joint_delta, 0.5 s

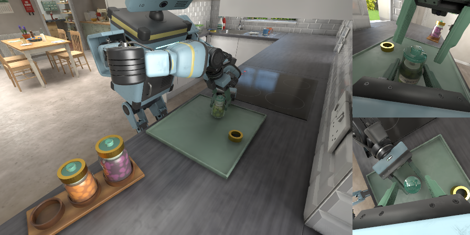R joints 119 29 -98 108 -84 56 4, 462 -2 1026, 11 45 -88, 97 -26 -2, 70. L joints 70 42 -72 111 -82 20 -41, 460 -7 967, 22 -94 -26, -97 -23 0, 59. Torso joints 457. Base. Camera 742 -659 1381, -53 63 -57, 78 63 -2

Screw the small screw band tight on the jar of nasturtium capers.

R520487523385612609289500 L502500499501497500504494
